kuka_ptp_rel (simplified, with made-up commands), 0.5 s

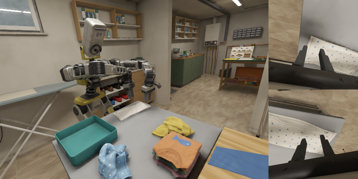R joints 99 0 -103 100 88 -76 89, 354 84 90, 14 2 -99, -20 98 -1, 38. L joints 89 27 -96 81 95 -88 -138, 483 124 71, -12 3 -99, -20 -98 0, 33. Torso joints 339. Base. Camera 926 -660 460, -56 77 -31, 82 56 -7

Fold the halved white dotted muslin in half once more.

R: PTP_REL {A1 -1.66, A2 -10.46, A3 -1.60, A4 -15.34, A5 2.00, A6 -2.91, A7 15.19}
R: GRIP(35.0)
L: PTP_REL {A1 -0.65, A2 -1.70, A3 -0.38, A4 -1.16, A5 -0.95, A6 -0.20, A7 -5.27}
